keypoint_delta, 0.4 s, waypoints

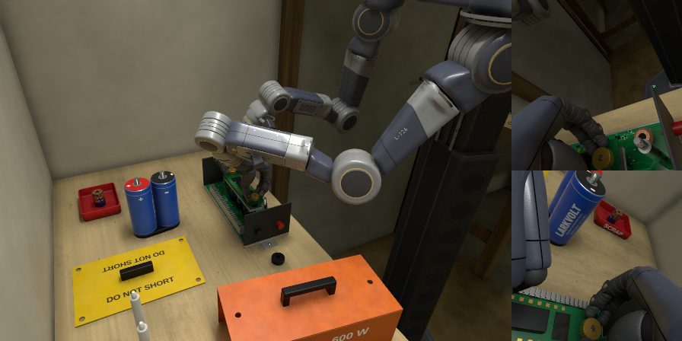R -55 513 865, 0 100 0, -99 0 -12, 20, tips 15 29 125, 24 64 125, 6 64 125, -10 43 56, -22 42 51. L 10 513 737, 0 100 1, -69 1 -73, 20, tips 14 -28 124, 23 -64 124, 6 -64 125, -10 -43 56, -22 -42 51. Base. Camera 611, 1 51 86, 100 -3 0

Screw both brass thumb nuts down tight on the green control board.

R500500500487501532514501469t500498500i500503500m500503500r500500500l500500500 L501500501531500483469501513t500501500i500499500m500498500r500500500l500500500 B500500500
